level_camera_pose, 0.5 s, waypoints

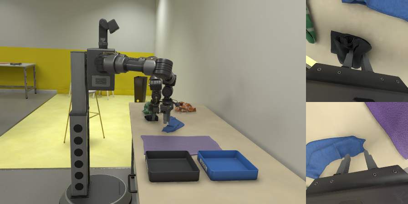R 116 493 1623, 3 100 5, -46 6 -88, 42. L 23 542 1849, -9 95 30, 27 32 -91, 23. Base. Camera 1385, 1 22 98, 100 -5 0
R529623656503600505454506412042 L506635712491595530527532409023 B500500500

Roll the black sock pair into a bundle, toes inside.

R529623656502600504454505411042 L506636713492595529526530408009
